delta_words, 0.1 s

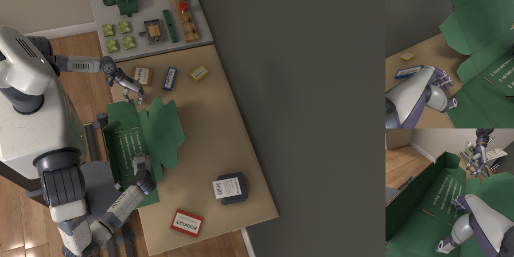R -129 1473 411, 0 100 3, -22 -3 97, 96, tips 15 -13 122, 21 106 124, 4 106 125, -13 107 121, -28 104 102. L -176 1449 748, 1 92 -40, -100 1 -2, 28, tips 15 -25 124, 21 -69 125, 4 -68 126, -13 -69 122, -27 -71 109. Base. Camera 2268, 7 92 39, 100 -8 0

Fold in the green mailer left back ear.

R left 1 down 11 near 4 tipnear 1 close 7t498505501i500501500m501486503r500500500l500500500 L right 46 down 3 away 9 tipaway 0 close 1t500500500i500500500m500500500r500500500l500500500 B500500500
